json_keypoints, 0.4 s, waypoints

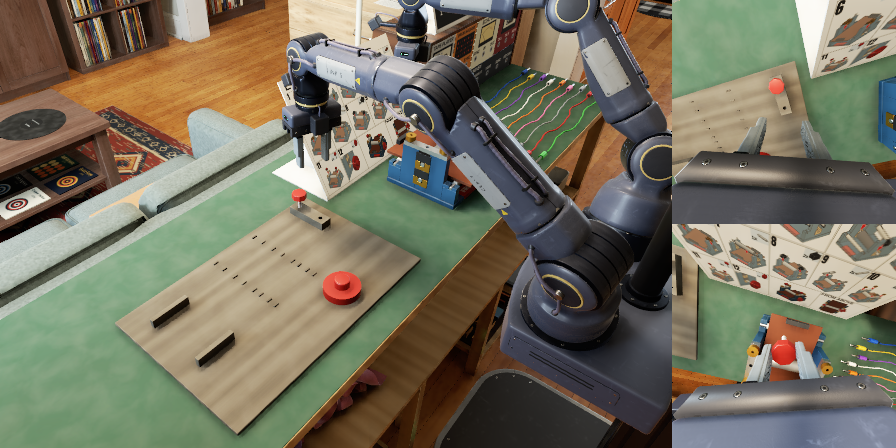R 601 -118 229, 0 0 -100, 36 -93 0, 32. L 624 191 176, 0 0 -100, -37 -93 0, 48. Base. Camera -13 892 773, 49 -60 -64, -77 -64 1
{"right": {"points": [601.4, -118.3, 348.7, 592.2, -94.4, 228.7, 610.7, -142.5, 228.7]}, "left": {"points": [624.1, 190.6, 296.1, 611.0, 159.0, 176.1, 636.1, 222.6, 176.0]}, "base": [0.0, 0.0, 0.000]}

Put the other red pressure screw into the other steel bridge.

{"right": {"points": [602.7, -118.4, 348.0, 599.0, -109.0, 228.0, 606.3, -128.0, 228.0]}, "left": {"points": [662.6, 195.0, 235.9, 651.0, 162.8, 115.9, 674.7, 227.0, 115.9]}, "base": [0.0, -0.1, 0.000]}
